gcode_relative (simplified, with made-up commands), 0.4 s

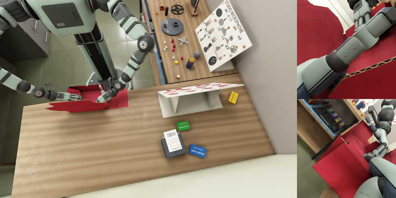R 382 -149 812, 2 9 -100, 10 99 10, 81, tips 13 -31 89, 18 110 90, 4 110 91, -10 111 88. L 434 42 813, -1 -40 -92, -51 79 -34, 36, tips 103 -3 28, 18 -52 105, 3 -52 105, -11 -53 102. Base. Camera 830 279 1754, -36 8 -93, 19 98 2

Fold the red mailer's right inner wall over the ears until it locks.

T1 G91 G1 X-0.3 Y-0.9 Z44.2 A0.0 B0.2 C-0.3 S80.6
T2 G91 G1 X0.1 Y-1.0 Z0.0 A0.0 B0.0 C0.0 S35.7
